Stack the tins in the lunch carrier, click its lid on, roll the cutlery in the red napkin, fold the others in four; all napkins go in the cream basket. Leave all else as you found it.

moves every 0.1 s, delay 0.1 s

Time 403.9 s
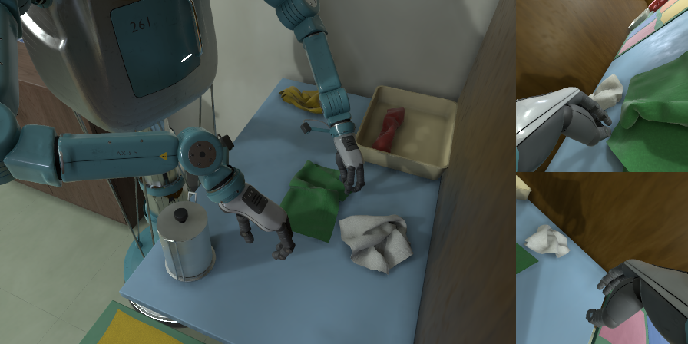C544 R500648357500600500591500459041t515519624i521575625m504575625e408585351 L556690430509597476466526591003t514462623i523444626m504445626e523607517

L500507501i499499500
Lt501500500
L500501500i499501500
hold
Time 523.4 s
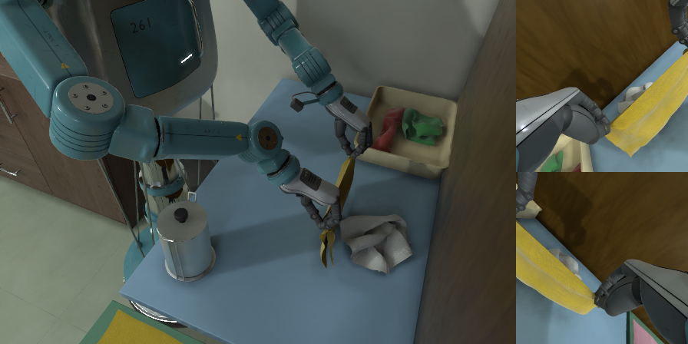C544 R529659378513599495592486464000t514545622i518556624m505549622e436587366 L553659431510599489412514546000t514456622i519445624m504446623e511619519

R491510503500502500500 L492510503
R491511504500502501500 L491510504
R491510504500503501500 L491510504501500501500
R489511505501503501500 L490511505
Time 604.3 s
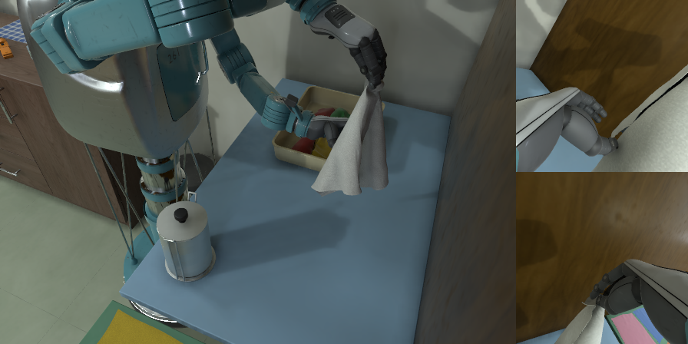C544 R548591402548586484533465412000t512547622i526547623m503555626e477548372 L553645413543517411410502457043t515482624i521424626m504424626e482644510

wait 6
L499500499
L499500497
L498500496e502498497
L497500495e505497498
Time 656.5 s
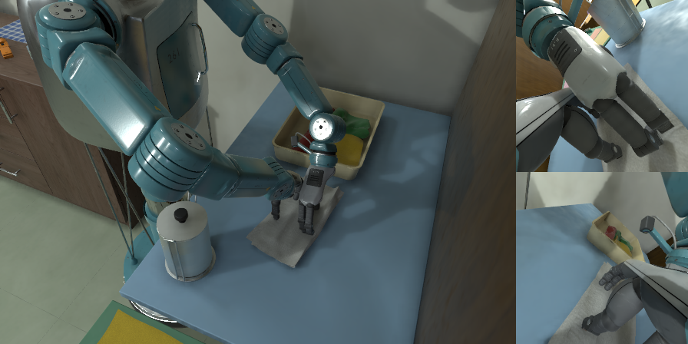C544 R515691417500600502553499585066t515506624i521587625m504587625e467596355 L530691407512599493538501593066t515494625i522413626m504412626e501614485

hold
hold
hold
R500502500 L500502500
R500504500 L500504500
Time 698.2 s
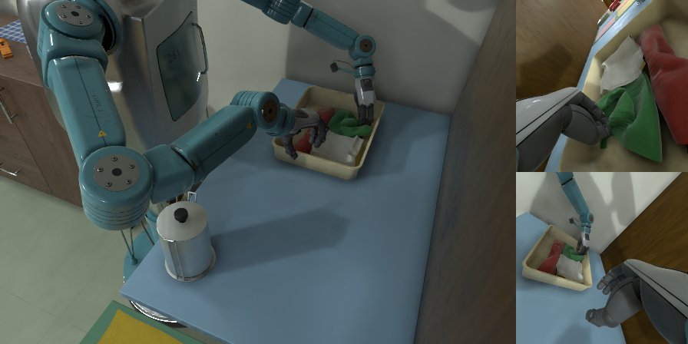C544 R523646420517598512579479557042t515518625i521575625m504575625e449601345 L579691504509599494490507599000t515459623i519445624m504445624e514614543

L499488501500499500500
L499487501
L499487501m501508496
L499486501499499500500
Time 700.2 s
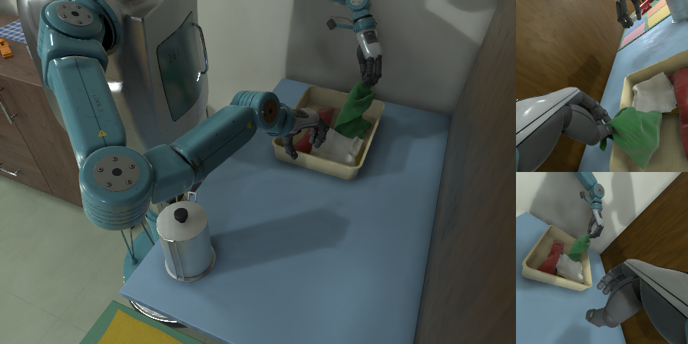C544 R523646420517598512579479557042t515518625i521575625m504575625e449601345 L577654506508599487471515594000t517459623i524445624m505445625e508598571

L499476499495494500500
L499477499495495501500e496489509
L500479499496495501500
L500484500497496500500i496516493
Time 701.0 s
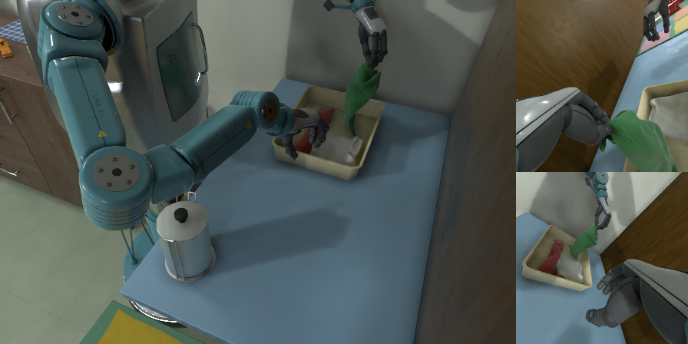C544 R523646420517598512579479557042t515518625i521575625m504575625e449601345 L576638505510597478458524588000t516459623i521444625m505445624e504591577

hold
hold
hold
hold
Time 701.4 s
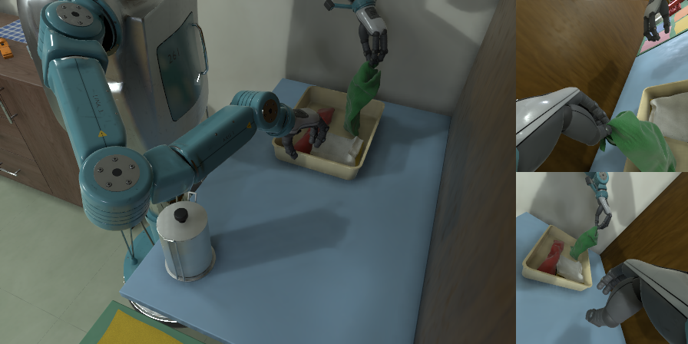C544 R523646420517598512579479557042t515518625i521575625m504575625e449601345 L576638505510597478458524588000t516459623i520444625m505445624e505591577

hold
hold
hold
hold
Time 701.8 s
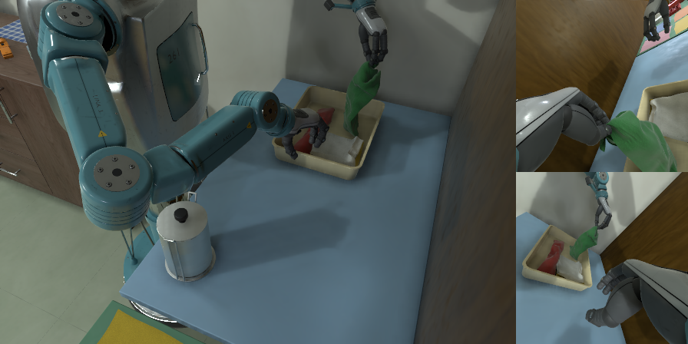C544 R523646420517598512579479557042t515518625i521575625m504575625e449601345 L576638505510597478458524588000t516459623i520444625m505445624e505591577

hold
R500500499 L500498499499500500500
R500499498501501501500 L502496497499499500500
R499499496502503502500 L504492494498499501500
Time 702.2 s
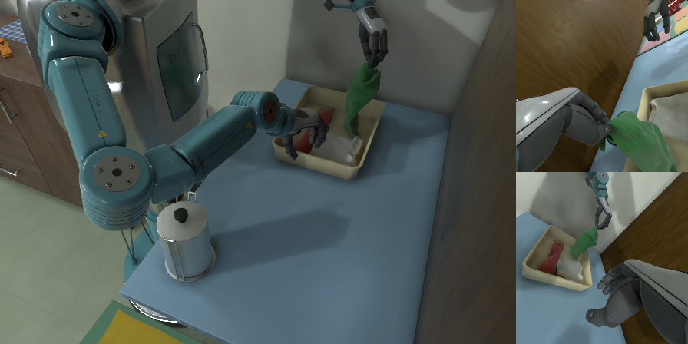C544 R523646420517598512579479557042t515518625i521575625m504575625e449601345 L576638505510597478458524588000t516459623i520444625m505445624e505591577

R499499494503504502500 L505489491498499501500
R499498492503504503500 L507486488498498502500
R499497491503504503500 L507484486497498502500
R499497491504505503500 L507482487496498502500
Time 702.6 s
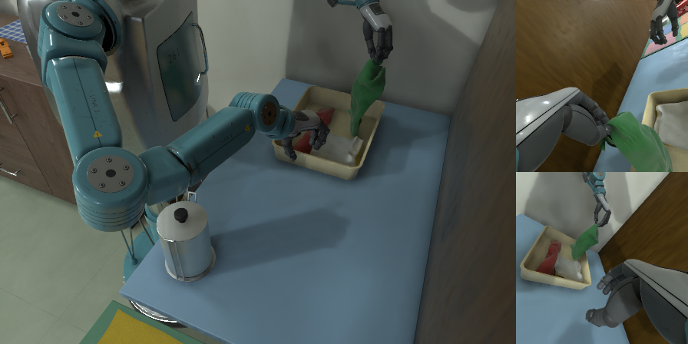C544 R523645418514598515583480552042t515518625i521575625m504575625e447600344 L578634501509597476456526586000t516459623i520444625m505445624e507591574

R499498491504505503500 L508481488496498501500
R499497490505506503500 L507479488496498501500
R498497489505506503500 L507477488496497501500
R498497489505506503500 L507476488495497501500
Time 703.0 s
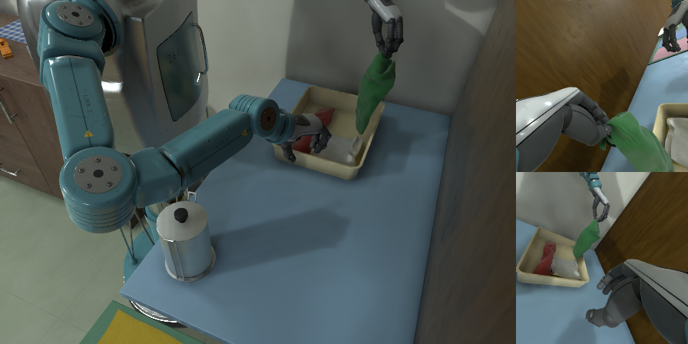C544 R522644414511597521588481543042t515518625i521575625m504575625e443598342 L582624495507595470453530583000t516459623i520444625m505445624e510589570

R498496489505506503500 L507476489495498500500
R499496489505506503500 L507475489495498500500
R498497489506505503500 L507475489495497501500e505490494
R498497489506506503500 L506475488495497501500
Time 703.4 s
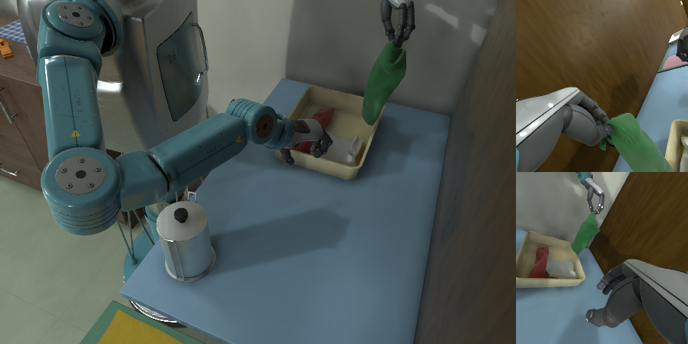C544 R521642410509596527592482535042t515518625i521575625m504575625e440597340 L585615490508593464450535579000t516459623i520444625m505445624e512587568

R498496489505506503500 L505476487495497500500
R498497490505506503500 L503476485495497500500
R499497490506506503500 L501476483496496501500
R498498490507506503500 L498477479497496502500
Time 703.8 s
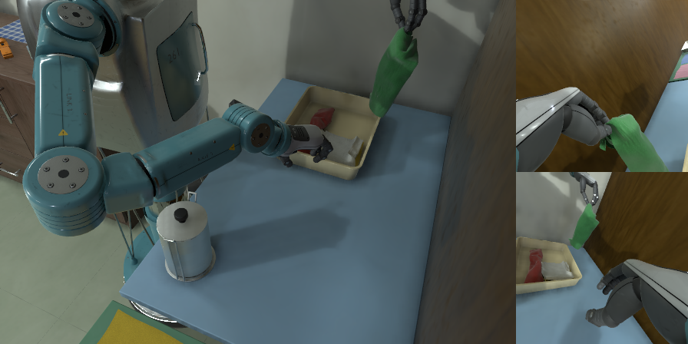C544 R521641405507594534595483525042t515518625i521575625m504575625e436596339 L587604485509590457446540574000t516459623i520444625m505445624e514583565

R498498490508506502500 L495477477497496501500
R498498491508506502500 L493478475497495501500
R498497491507506503500 L493478475497495502500
R498498491507506503500 L493478476497495502500e504483492
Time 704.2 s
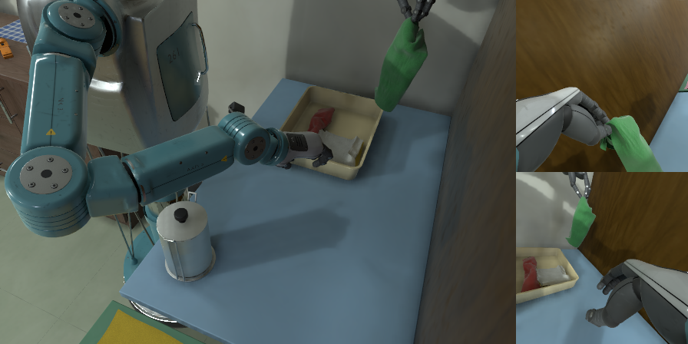C544 R520639401507589545598485514042t515518625i521575625m504575625e431594337 L585593473510588454439542567000t516459623i520444625m505445624e517578561

R498498490508507502500 L492479475498495501500
R497498491507507502500 L489483473498495501500
R498498491507506502500 L486487471498496502500
R499498492507505501500 L484492470498496502500
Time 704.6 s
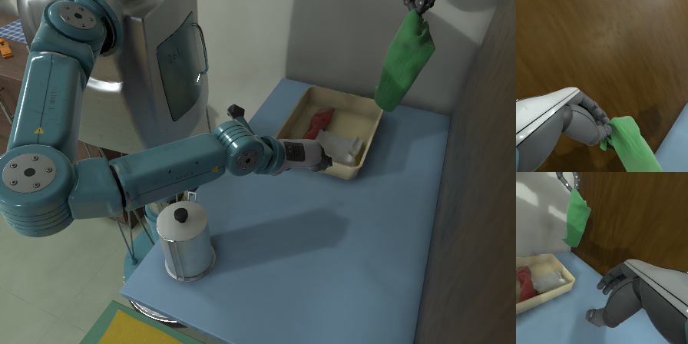C544 R519638398509585552599487503042t515518625i521575625m504575625e427593337 L581586464511587452434543562000t516459623i520444625m505445624e518572558

R499499491506505500500 L481496468498495502500
R498498492506505500500 L479499467498495503500
R498498492506505501500 L478500466499495503500
R499498492506505501500 L478500466499495503500e505491480
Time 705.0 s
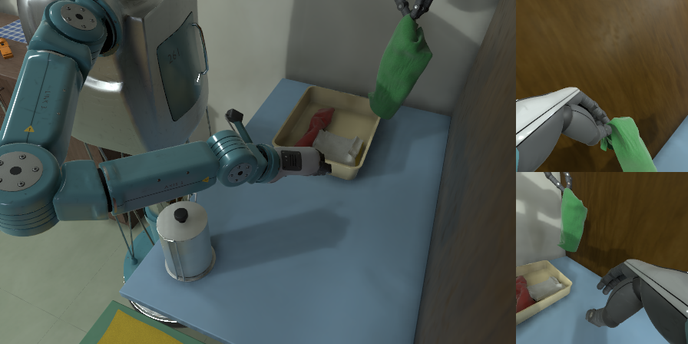C544 R518637395513579559599488495042t515518625i521575625m504575625e423592336 L574583450511586451429542557000t516459623i520444625m505445624e520569552

R499499492506506500500 L478500466499495502500
R499499492506506500500 L479500467499495502500
R499498493506505500500 L479501467499495502500
R499499493506505500500 L480503469499496502500
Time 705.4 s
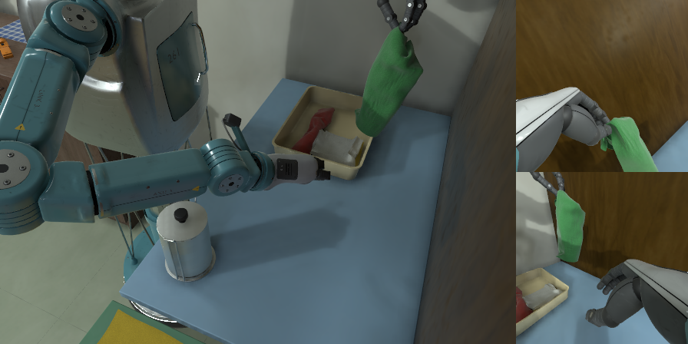C544 R518637392517574565598490486042t515518625i521575625m504575625e420591336 L564583435512586450424540551000t516459623i520444625m505445624e523566542

R499499493505504500500 L482505471499496503500
R499500495505504500500 L484507474499496503500
R500500495505504500500 L485508476499497502500
R499501496505504500500 L485509477499497501500e500499479
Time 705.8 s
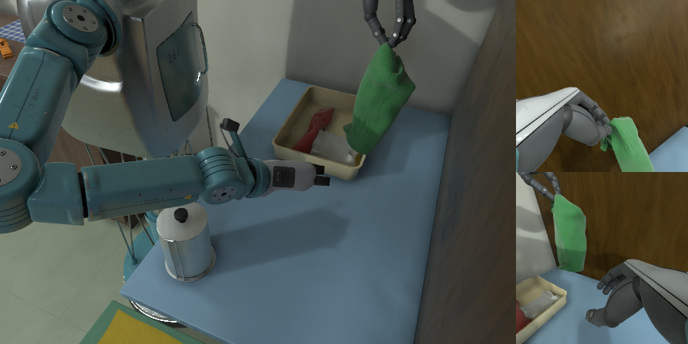C544 R518636389522568570597491478042t515518625i521575625m504575625e418590336 L556585423512586450419538545000t516459623i520444625m505445624e524567530

R500501496504503500500 L486510478500497501500e499498478
R500501497504503500500 L487509480500497502500e499501478
R500501497504503500500 L489508482
L493506487500499501500
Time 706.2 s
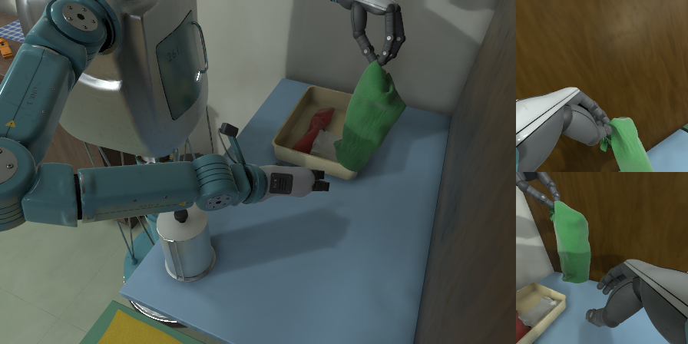C544 R518636387525564573596493473042t515518625i521575625m504575625e417589336 L550589413512586450416536542000t516459623i520444625m505445624e524567521

R500499499501501499500 L496503493
L498502497
hold
hold
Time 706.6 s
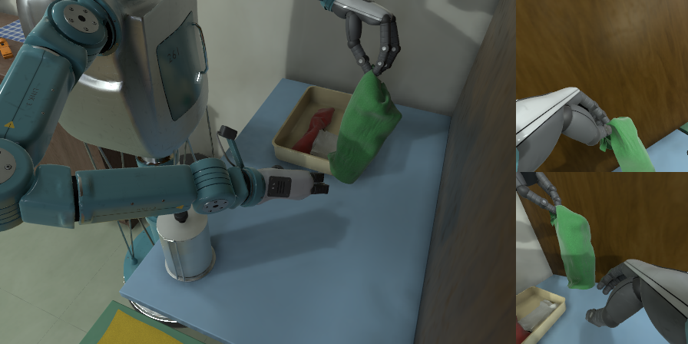C544 R518636387527562574595493471042t515518625i521575625m504575625e416589336 L548591410512586450416535541000t516459623i520444625m505445624e524568517

hold
hold
hold
hold
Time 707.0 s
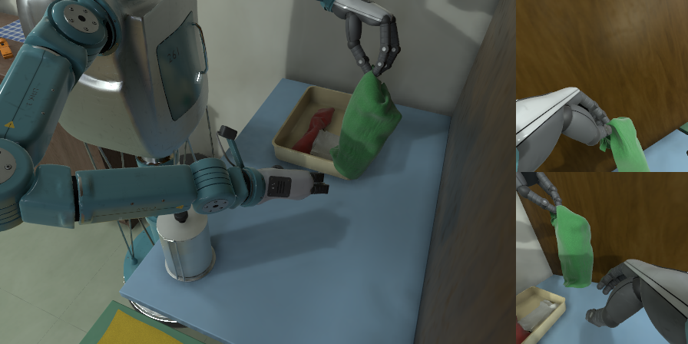C544 R518636387527562574595493471042t515518625i521575625m504575625e416589336 L548591409512586450416535541000t516459623i520444625m505445624e524568517

hold
hold
hold
hold
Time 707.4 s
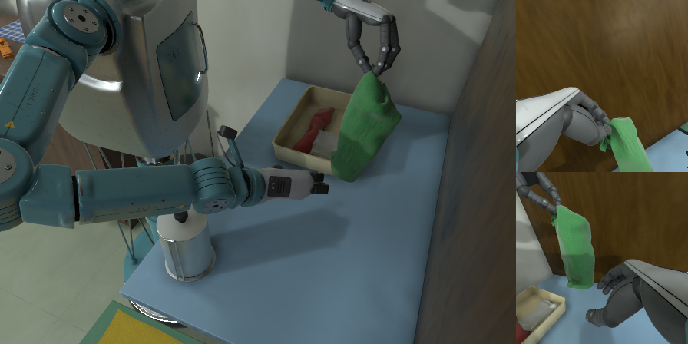C544 R518636387527562574595493471042t515518625i521575625m504575625e416589336 L548591409512586450416535541000t516459623i520444625m505445624e524568517

hold
hold
hold
hold
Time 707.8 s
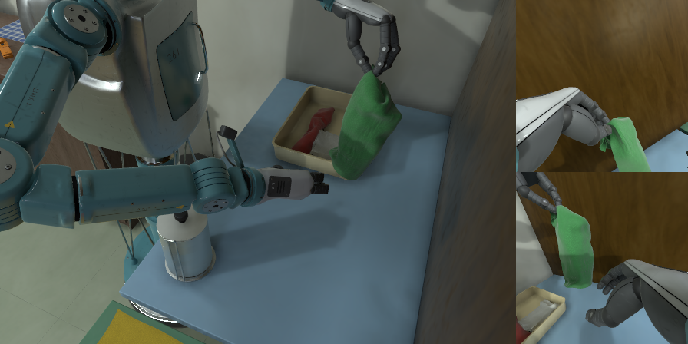C544 R518636387527562574595493471042t515518625i521575625m504575625e416589336 L548591409512586450416535541000t516459623i520444625m505445624e524568517

hold
hold
hold
hold
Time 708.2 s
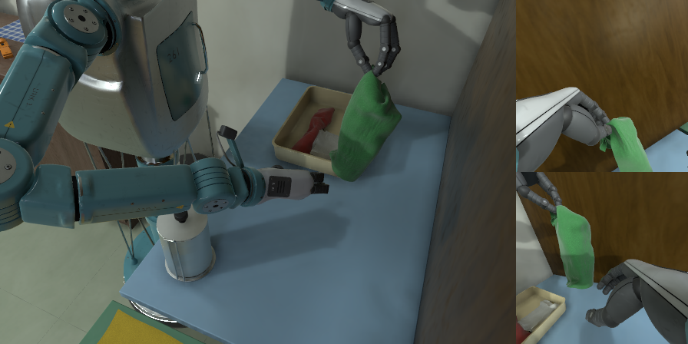C544 R518636387527562574595493471042t515518625i521575625m504575625e416589336 L548591409512586450416535541000t516459623i520444625m505445624e524568517

hold
hold
hold
hold
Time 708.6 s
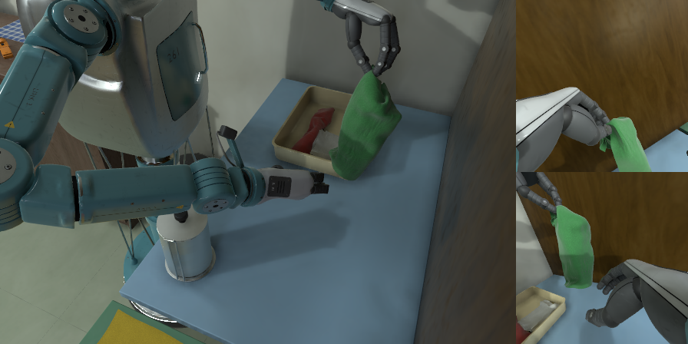C544 R518636387527562574595493471042t515518625i521575625m504575625e416589336 L548591409512586450416535541000t516459623i520444625m505445624e524568517

hold
hold
hold
hold
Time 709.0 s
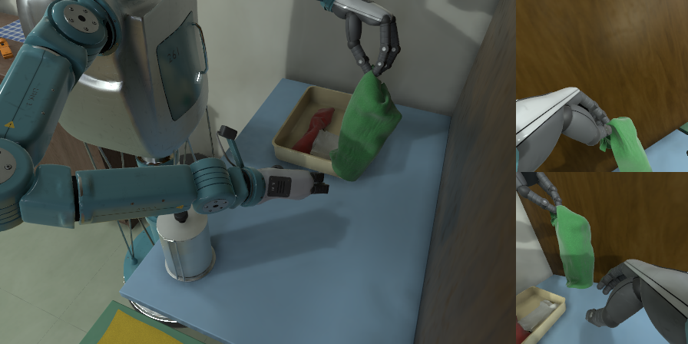C544 R518636387527562574595493471042t515518625i521575625m504575625e416589336 L548591409512586450416535541000t516459623i520444625m505445624e524568517

hold
R499500497 L498501499500499501500
R498500494499499500500 L496503497500498501500
R497499488498498500500 L492506494499497501500
R495498482496497500500 L489510492499496502500
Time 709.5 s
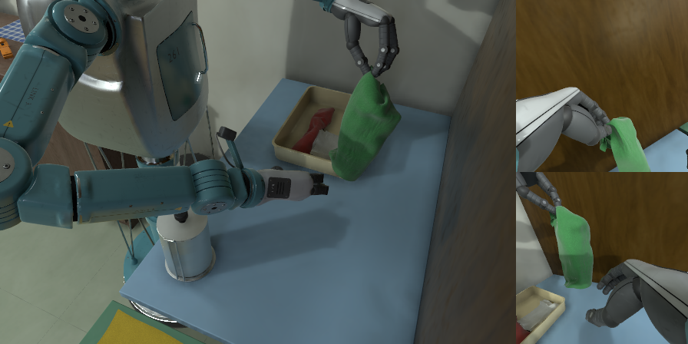C544 R517636385526562574596493472042t515518625i521575625m504575625e415588336 L547592409512586450415535539000t516459623i520444625m505445624e524569515

R493498478495496500500 L486512490499495502500
R493497476494495500500 L485514488499494502500
R493497475494495500500 L484514487499494503500
R493497475494495500500 L484514488498494503500
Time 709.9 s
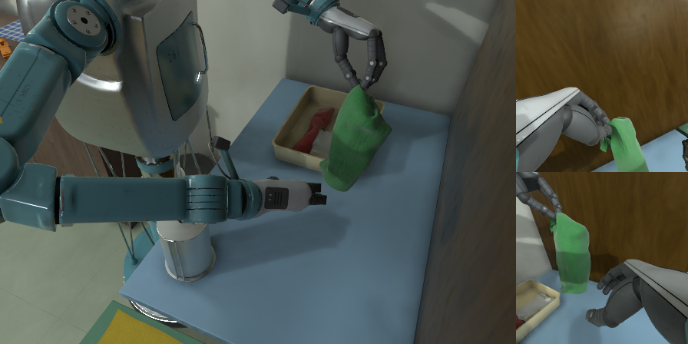C544 R515635375522568570597491478042t515518625i521575625m504575625e412586335 L541597404513585450411532532000t515459623i520444625m505445624e523572508

R493497475494495500500 L484514488498494503500
R493496475494495499500 L483515488499494503500e494505480
R493497476495495499500 L483515487499494503500
R494498477495495499500 L484515487499494503500
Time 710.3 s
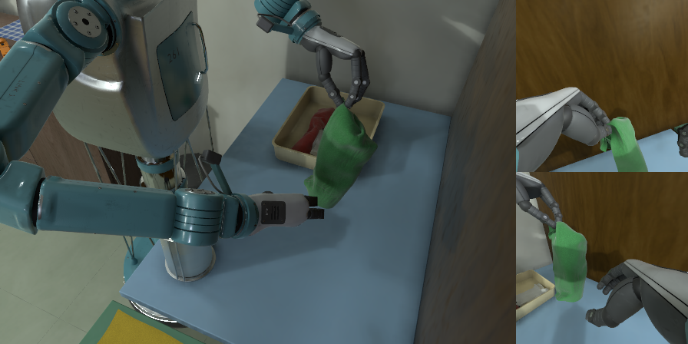C544 R512634366518573566598489485042t515518625i521575625m504575625e410584335 L535603399513585449407529524000t515459623i520444625m505445624e521574502

R495500479494495499500 L484515487499495503500
R496501481494495499500 L484516487498495503500
R497502482495496499500 L484517487498495503500
R497502482495496499500 L484517486498495502500
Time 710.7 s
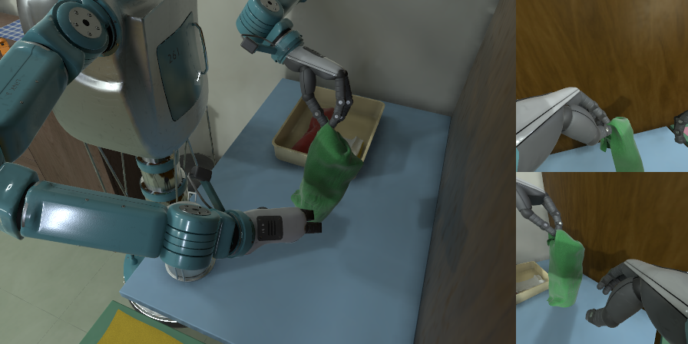C544 R509634356514578561599486494042t515518625i521575625m504575625e410584335 L528609394514584448405525516000t515459623i520444625m505445624e517578493

R497502482495495499500 L484517486499495502500
R497502483494495498500 L484517486499495503500e487508481
R497502483494496498500 L484517487498495503500e487508482
R497502483495496498500 L484516487498495503500e486509482
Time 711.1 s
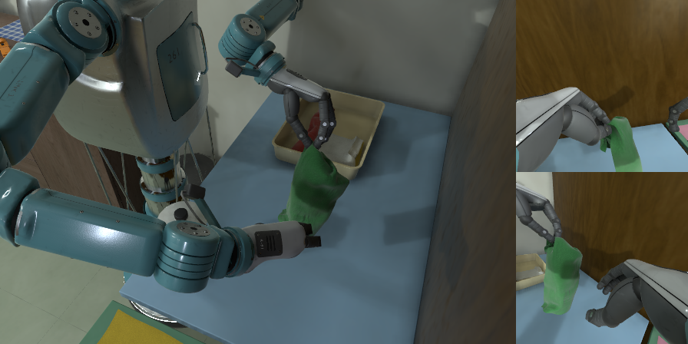C544 R508635348512583555599484503042t515518625i521575625m504575625e411585335 L520617387514584447403521507000t515459623i520444625m505445624e511584483

R497502485496496499500 L485515488498496502500
R498501487496496499500 L488513490499496502500
R499500490497497499500 L491509493
R499500494498499499500 L494505495499499501500
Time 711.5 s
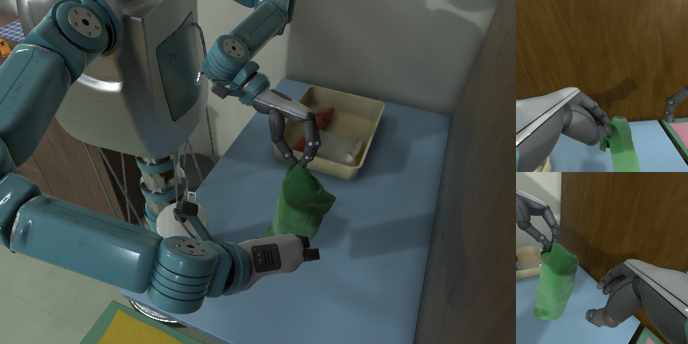C544 R507636342511585551598482509042t515518625i521575625m504575625e412586335 L515623383515583446402518501000t516459623i520444625m505445624e507587478

R499500497499500500500 L498502498
hold
hold
hold
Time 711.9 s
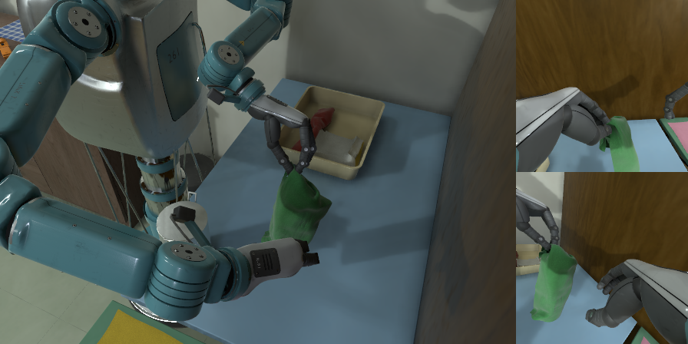C544 R506636340511586550598482510042t515518625i521575625m504575625e412586335 L514624381515583446402518500000t515459623i520444625m505445624e505588476

hold
hold
hold
hold
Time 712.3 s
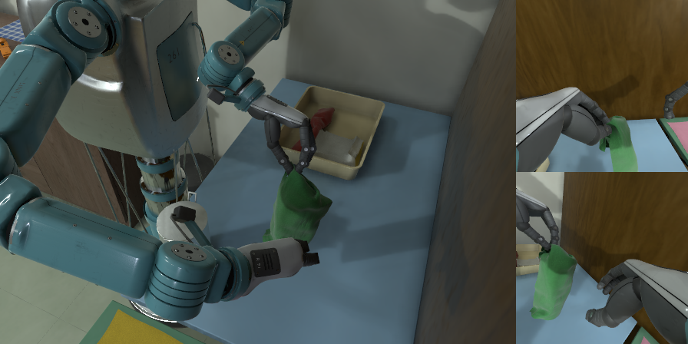C544 R506636340511586550598482510042t515518625i521575625m504575625e413586335 L514624381515583446402518500000t515459623i520444625m505445624e505588476

hold
hold
hold
hold
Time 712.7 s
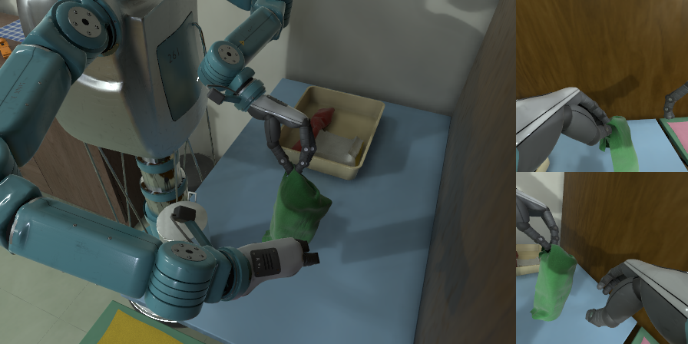C544 R506636340511586550598482510042t515518625i521575625m504575625e413586335 L514624381515583446402518500000t515459623i520444625m505445624e505588476

hold
hold
hold
hold
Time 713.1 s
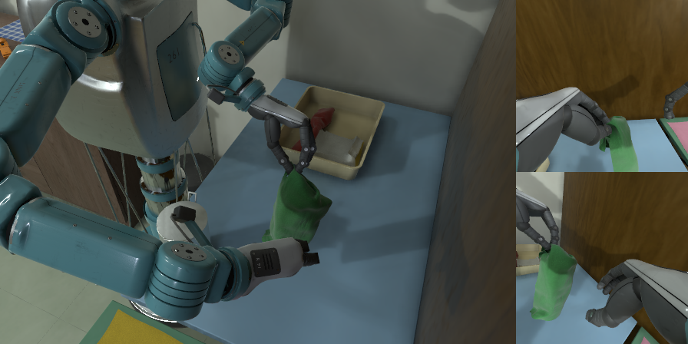C544 R506636340511586550598482510042t515518625i521575625m504575625e413586335 L514624381515583446402518500000t515459623i520444625m505445624e505588476

hold
L500502501501499500500
L500505502e499507501
L499509503501500501500e499514502
